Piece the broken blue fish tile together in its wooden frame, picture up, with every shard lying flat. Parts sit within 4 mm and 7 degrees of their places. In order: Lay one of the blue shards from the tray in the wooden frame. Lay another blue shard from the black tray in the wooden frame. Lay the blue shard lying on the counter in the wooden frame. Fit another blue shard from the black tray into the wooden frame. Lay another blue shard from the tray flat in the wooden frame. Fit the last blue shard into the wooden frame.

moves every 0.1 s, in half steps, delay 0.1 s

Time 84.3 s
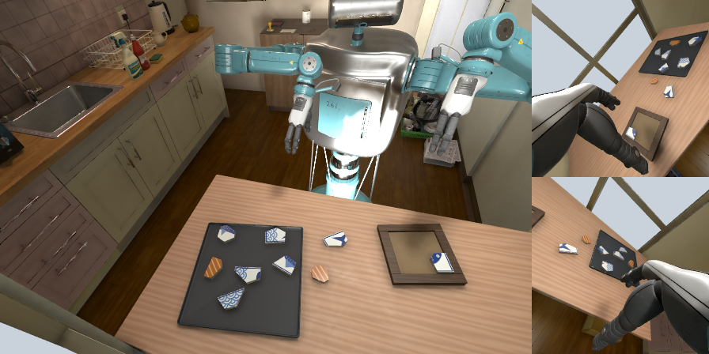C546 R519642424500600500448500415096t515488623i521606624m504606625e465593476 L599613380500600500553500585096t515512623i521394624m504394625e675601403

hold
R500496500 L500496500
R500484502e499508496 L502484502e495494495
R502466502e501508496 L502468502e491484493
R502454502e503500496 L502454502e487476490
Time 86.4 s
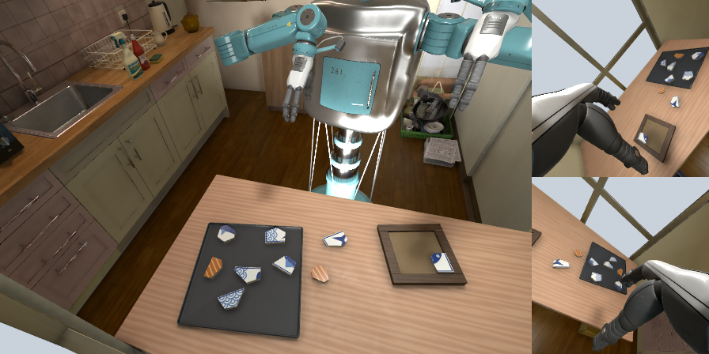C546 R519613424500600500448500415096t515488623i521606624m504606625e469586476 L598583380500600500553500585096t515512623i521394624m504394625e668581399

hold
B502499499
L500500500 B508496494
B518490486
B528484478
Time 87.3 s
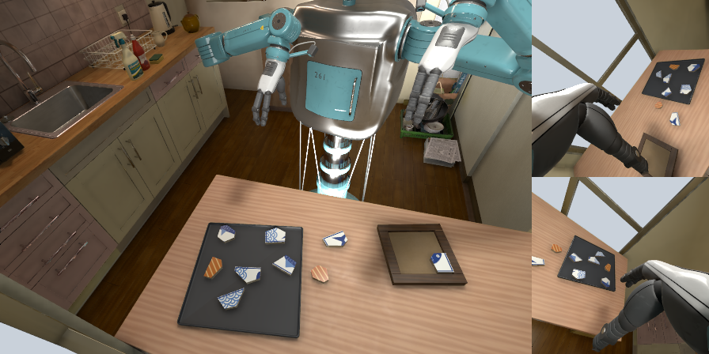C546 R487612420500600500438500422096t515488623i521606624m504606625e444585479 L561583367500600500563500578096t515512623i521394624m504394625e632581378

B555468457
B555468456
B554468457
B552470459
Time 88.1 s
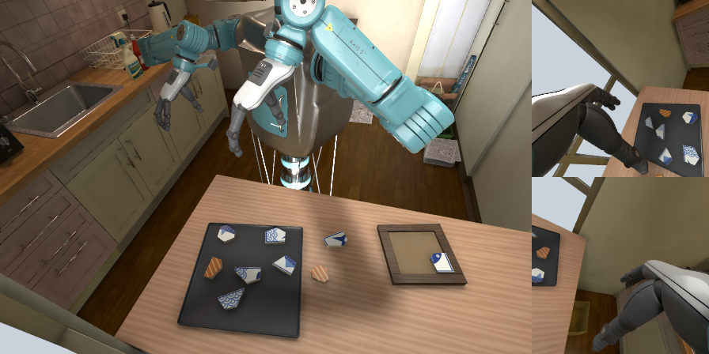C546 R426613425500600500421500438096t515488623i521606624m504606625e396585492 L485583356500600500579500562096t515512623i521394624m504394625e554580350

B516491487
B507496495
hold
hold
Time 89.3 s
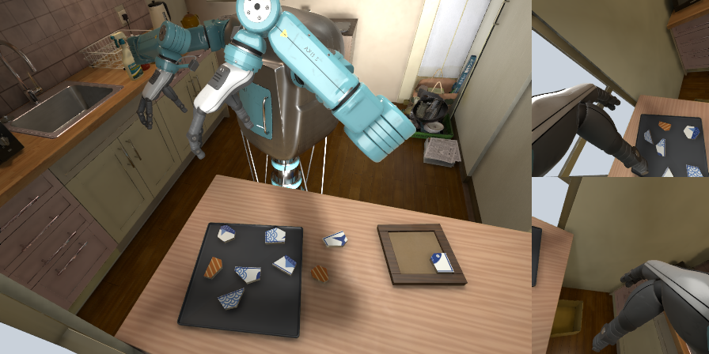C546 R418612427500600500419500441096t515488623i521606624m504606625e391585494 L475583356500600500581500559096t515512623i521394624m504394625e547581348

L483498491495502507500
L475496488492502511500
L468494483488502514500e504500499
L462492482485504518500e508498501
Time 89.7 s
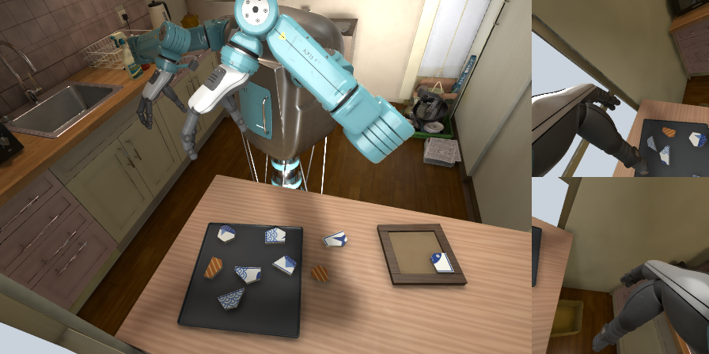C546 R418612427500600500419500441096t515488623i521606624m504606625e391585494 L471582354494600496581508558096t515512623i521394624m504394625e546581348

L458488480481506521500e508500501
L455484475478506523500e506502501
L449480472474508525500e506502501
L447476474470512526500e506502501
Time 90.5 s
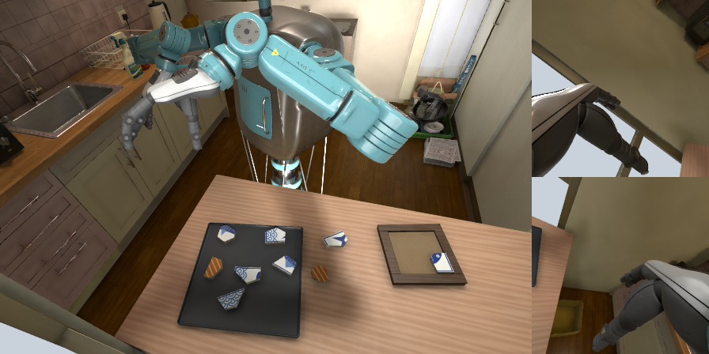C546 R418612427500600500419500441096t515488623i521606624m504606625e391585494 L448572343458582461577555532096t515512623i521394624m504394625e548582348

L458458500448524527500e514504502
L480442499443516530500e523502505
L500428500443512534500e531500507
L511428510441512532500e535500509
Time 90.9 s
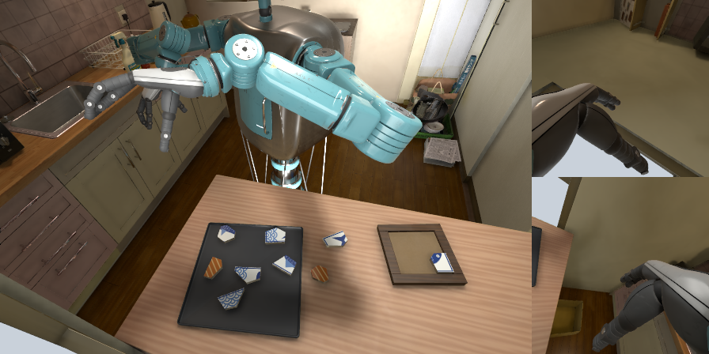C546 R418612427500600500419500441096t515488623i521606624m504606625e391585494 L441560342437551441566575495096t515512623i521394624m504394625e553582349

L515438524438516525500e535500509
L516452541433518519500e535502511
L517470551432520512500e536504513
L518492559431522504500e536504513
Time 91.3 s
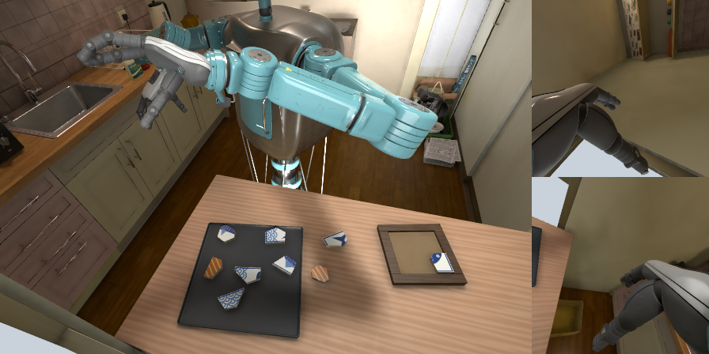C546 R418612427500600500419500441096t515488623i521606624m504606625e391585494 L443547348425510435550572453096t515512623i521394624m504394625e560582352

L517514563428520496500e536504515
L517538563427520487500e536506515
L516558557430518482500e534506515
L517578547431516474500
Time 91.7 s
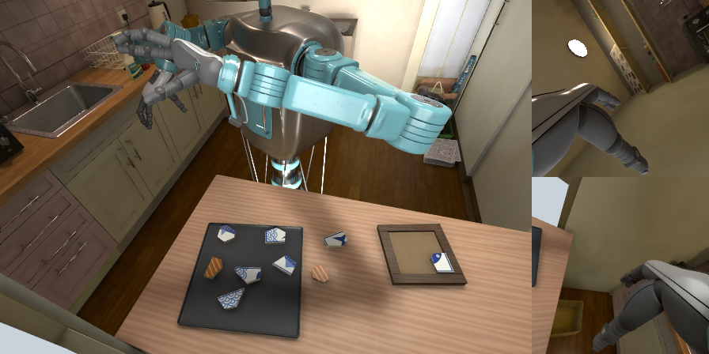C546 R418612427500600500419500441096t515488623i521606624m504606625e391585494 L447550362415484450543535417096t515512623i521394624m504394625e568584355

L515598537432514466500
L493634537430520455500
L469674546427534443500
Re500500498 L467696548426546437500e432494468
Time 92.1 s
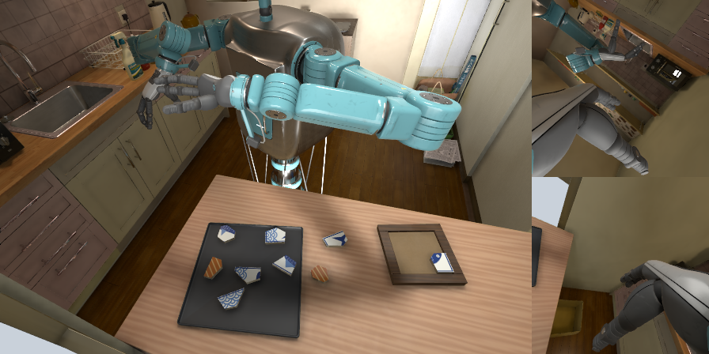C546 R418612427500600500419500441096t515488623i521606624m504606625e391585494 L447575371405488470532478408096t515512623i521394624m504394625e568585355

L486700542426552437500e425492471
L512690532430554439500e427494475
L534680519434556438500e430498478
L550662503438558440500e430498484
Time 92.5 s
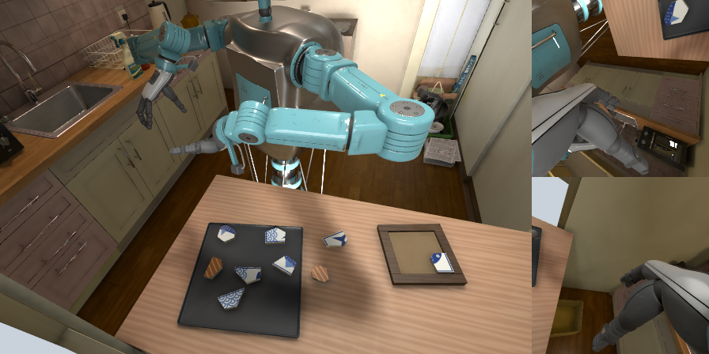C546 R418612427500600500419500441096t515488623i521606624m504606625e391585494 L445618381404526505478431431096t515512623i521394624m504394625e553584349

L560644490444558443500e433502488
L566624479447556444500e435500491
L569604472451552446500
L566584463457550449500
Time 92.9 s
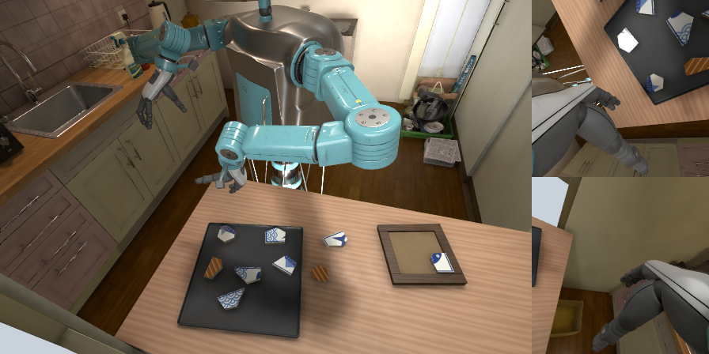C546 R418612427500600500419500441096t515488623i521606624m504606625e391586494 L459649379429567522429432481096t515512623i521394624m504394625e540584347

L563566459461546450500
L559548456464542452500
L553534457468538457500
L542522460471534461500
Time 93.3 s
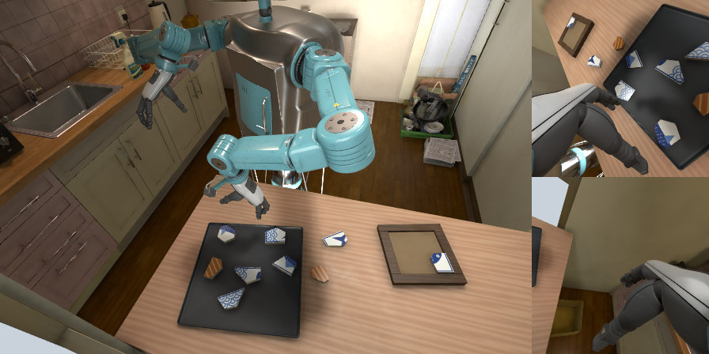C546 R418612427500600500419500441096t515488623i521606624m504606625e391585494 L474663370465592518411462524096t515512623i521394624m504394625e529585347

L536514463475530466500
L529508468480524471500
L522504473483518475500e477506503
L515500478486514482500e486508502
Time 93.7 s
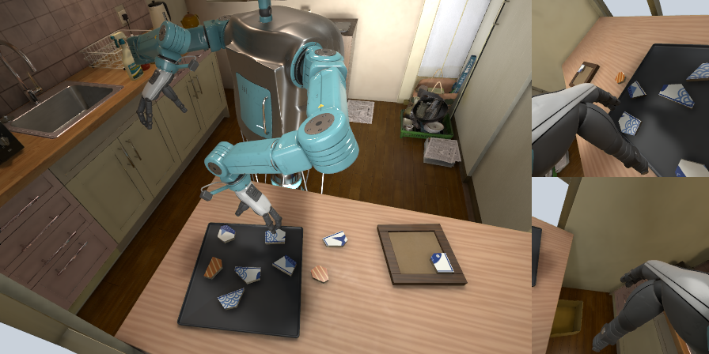C546 R418612427500600500419500441096t515488623i521606624m504606625e391585494 L482666362491599506412489547096t515512623i521394624m504394625e523585348

L510500485490512486500
L507500491493506491500
L505500497497502495500
hold
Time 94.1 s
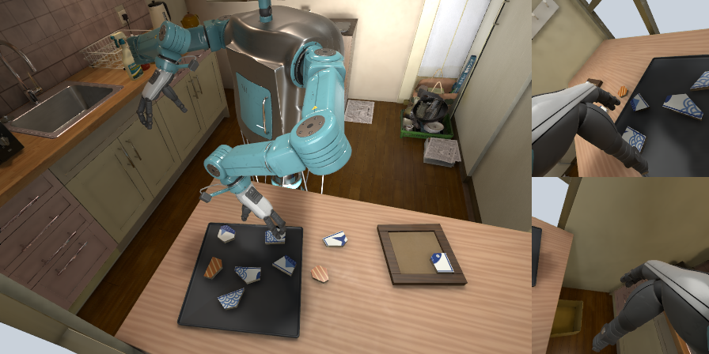C546 R418612427500600500419500441096t515488623i521606624m504606625e391585494 L485666359500600500415500553096t515512623i521394624m504394625e521586348

hold
L495502493500506500500t500499500i500501500m500501500
L488508482500514500500t500494501i500506501m500507500
L479514465500524500500t500489501i500511501m500512500
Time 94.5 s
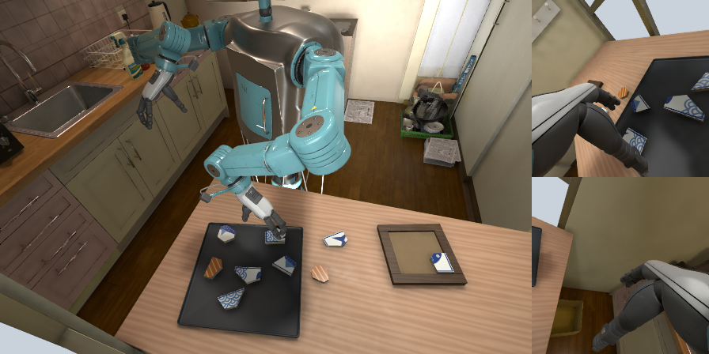C546 R418612427500600500419500441096t515488623i521606624m504606625e391585494 L484666357500600500417500556096t515511623i521396625m504394625e520586348

L469522449500532500500t500485501i500514501m500512500
L459528435500534502500t500487500i500512500m500512500
L454532425500536502500t500488500i500511500m500512500
L451534418500536500500t500499500i500499500m500503500
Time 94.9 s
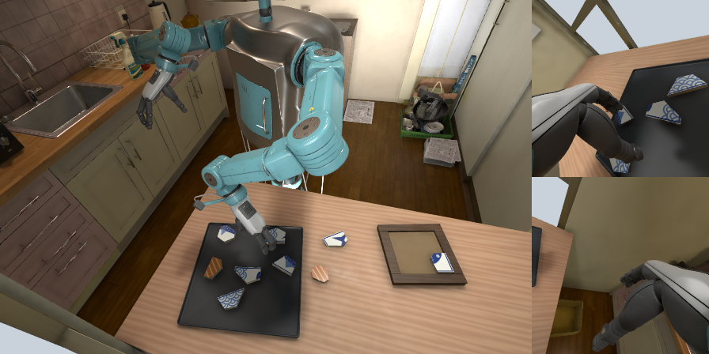C546 R418612427500600500419500441096t515488623i521606624m504606625e391585494 L477671346500600500431500573068t515495624i521412626m504410625e519587348

L451534418500536500500t500490500i500505500m500503500
L451534418500536502500t500498500i500502500m500502500
L451534420500536502500t500496500i500503500m500505500e489526505
L458530429498536502500i500501500m500501500e489526505
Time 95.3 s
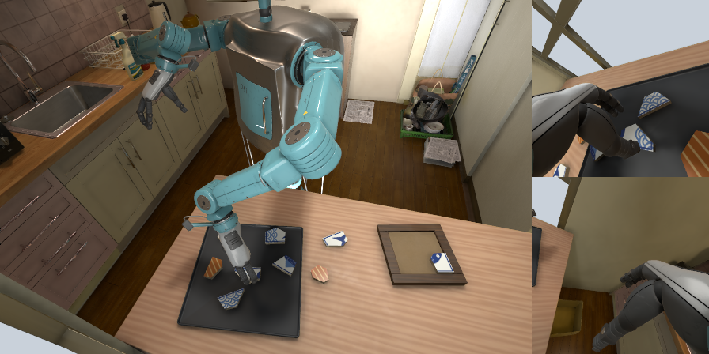C546 R418612427500600500419500441096t515488623i521606624m504606625e391585494 L467678329501600501453500588057t515488625i521416626m504415625e515591349

L466526443498534502500t500487498i500508499m500504499e495522503
L475518460500528502500t500499500i500501500m500502500e498512502
L483510475500520502500t500496500i500503500m500503500
L492506489t500506500i500499500m500501500
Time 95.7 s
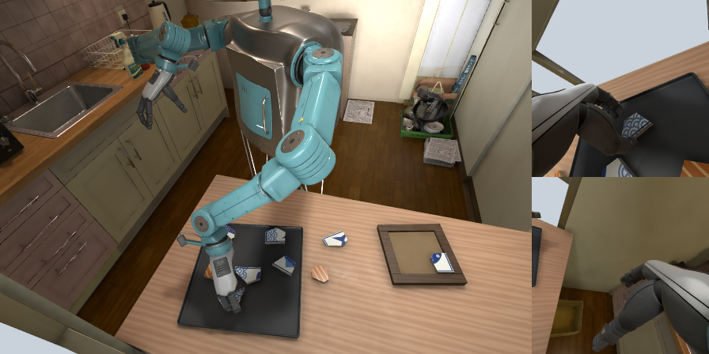C546 R418612427500600500419500441096t515488623i521606624m504606625e391585494 L461683318501600501474500596048t515483624i521420625m504419625e514594350

L498506498t500504500
L500504500
hold
hold
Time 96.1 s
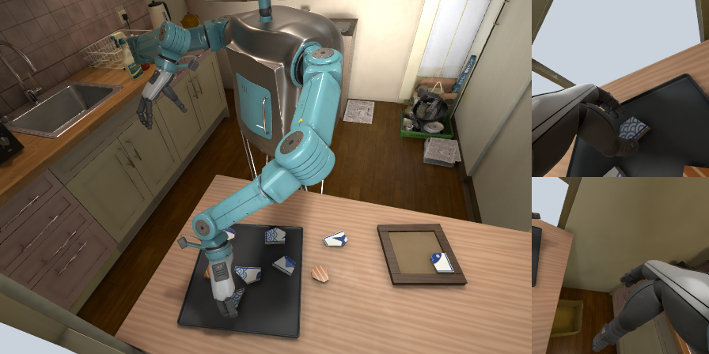C546 R418612427500600500419500441096t515488623i521606624m504606625e391585494 L460684317500600500476500597052t515487624i521420625m504420625e514595350

hold
L498508500498500500500t500495500i500505500m500505500
L498518500
L498520500498500500500t500495500i500505500
L500516500498500500500t500496500i500505500m500504500
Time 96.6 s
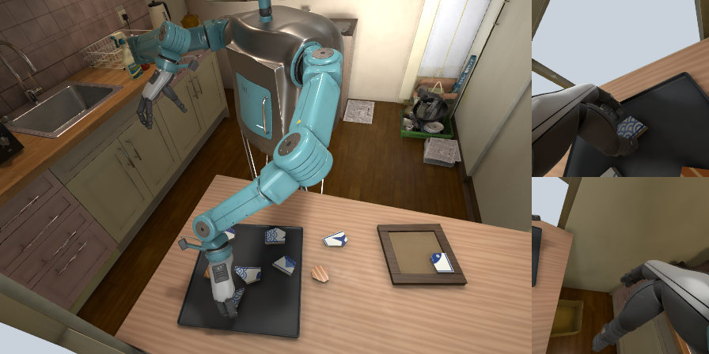C546 R418612427500600500419500441096t515488623i521606624m504606625e391585494 L459687317500600499476501597042t515482624i521425625m504425625e513597351

L500510500t500496500i500505500m500504500
Lt500496500i500505500m500504500
Lt500496500i500505500m500504500
Lt500501500i500502500m500504500
Lt500498500m500499500
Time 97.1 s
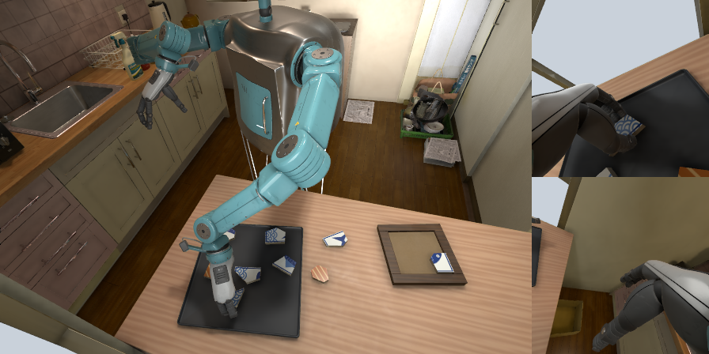C546 R418612427500600500419500441096t515488623i521606624m504606625e391585494 L459688317500600498476502597035t515480625i521430626m504429625e512597351

Lt500494499i500502499m500499500
hold
Lt500494499i500503499m500502499
L500494500
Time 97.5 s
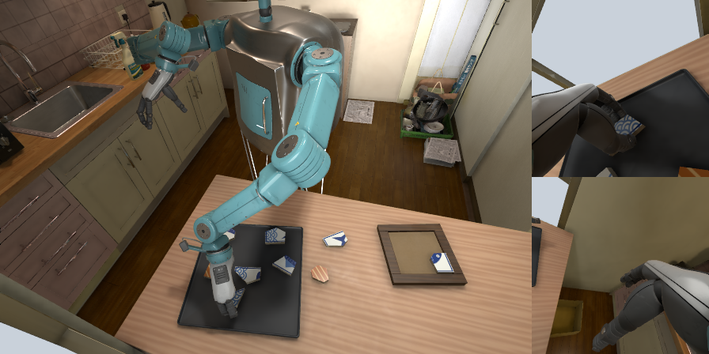C546 R418612427500600500419500441096t515488623i521606624m504606625e391585494 L459688317500600498476502597034t515478624i521430625m504428625e512597351

L500484500i500504500
L500468500m500502500
L500458500
L500454500
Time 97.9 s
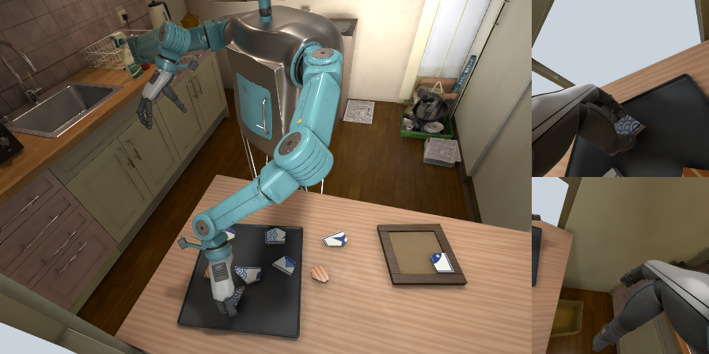C546 R418612427500600500419500441096t515488623i521606624m504606625e391585494 L460682317500600498476502597034t515478624i521430626m504429625e514594350

L500456500
L498466500
L500480500
L500490500
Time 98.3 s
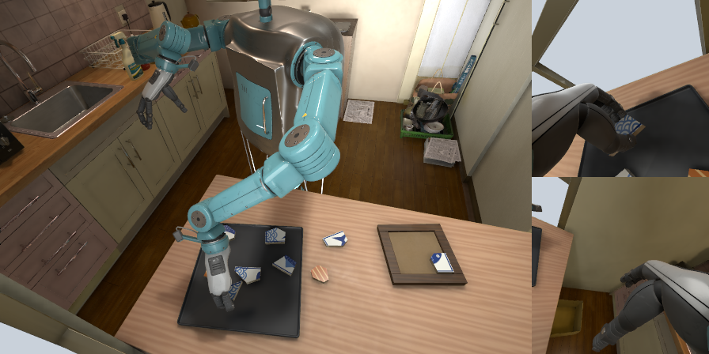C546 R418612427500600500419500441096t515488623i521606624m504606625e391585494 L459675317500600498476502597034t515478624i521430626m504429625e516590349

hold
hold
hold
B500500503
B500500512
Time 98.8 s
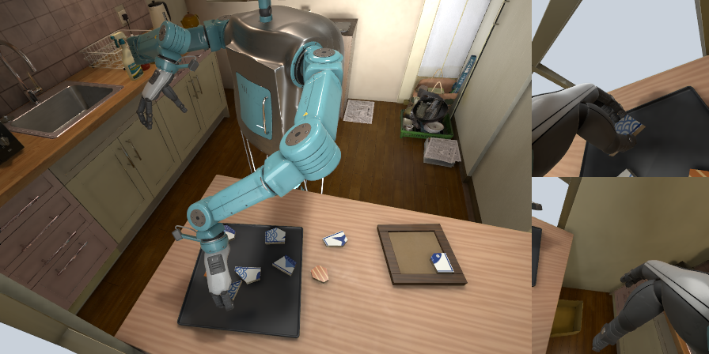C546 R418612427500600500420500440096t515488623i521606624m504606625e391585494 L460675316500600498476502597034t515478624i521430626m504429625e517590349

B500500525
B500500537
B500500548
B500500558
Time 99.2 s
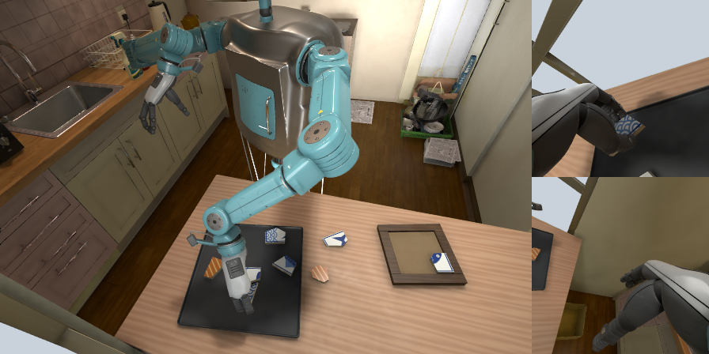C546 R424612417500600500426500432096t515488623i521606624m504606625e390585481 L478675312500600498465502594034t515478624i521430626m504429625e530590351

B500500565
B500500570
B500500573
B500500573
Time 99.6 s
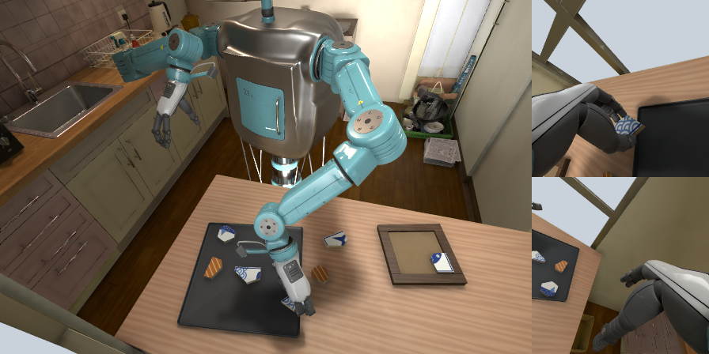C546 R438612401500600500443500418096t515488623i521606624m504606625e392585456 L513675310501600498446502584034t515478624i521430626m504429625e557590359

B500500571
B500500567
B500500561
Lt501495499 B500500552
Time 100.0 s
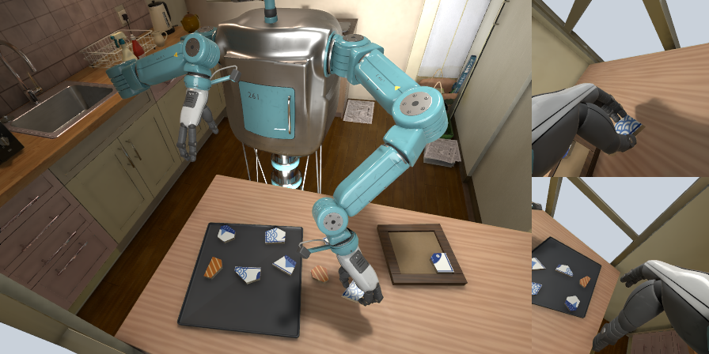C546 R456612388500600500461500408096t515488623i521606624m504606625e399585433 L548675315501600499430502571034t515478624i521430626m504429625e580590372

B500500542
B500500531
B500500518
hold
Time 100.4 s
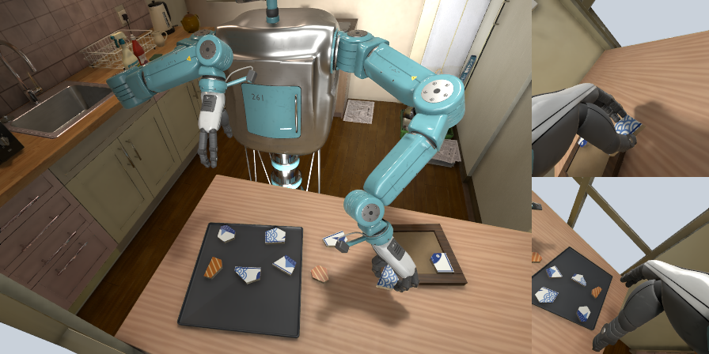C546 R465612384500600500470500404096t515488623i521606624m504606625e404585422 L565675320501600499423501564034t516478624i521430626m504429625e591590380

hold
L503500505500506500500 B500500500
L511500510500514500500
L521500519502522500500
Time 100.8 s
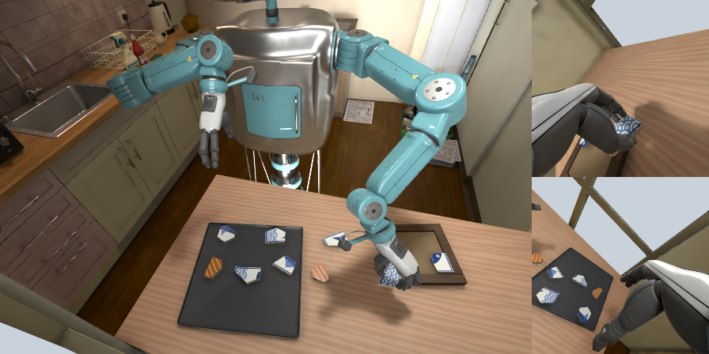C546 R465612384500600500470500404096t515488623i521606624m504606625e404585422 L565675321501600499426502567034t516478624i521430626m504429625e593590381

L528498530502530500500
L535498539502534500500e573500543
L542500546502534500500e577508552
L546500547502534500500
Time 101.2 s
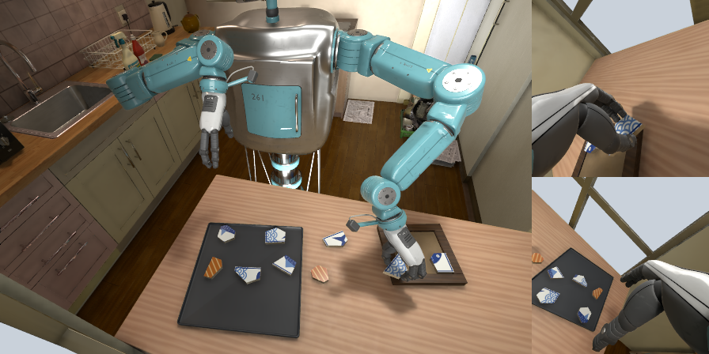C546 R465612384500600500470500404096t515488623i521606624m504606625e404585422 L572675329501600500443501582034t516478624i521430626m504429625e607589389

L543500549502536500500
L541500548502536500500e571504571
L543502549502534500500e564508574
L546504547502534500500
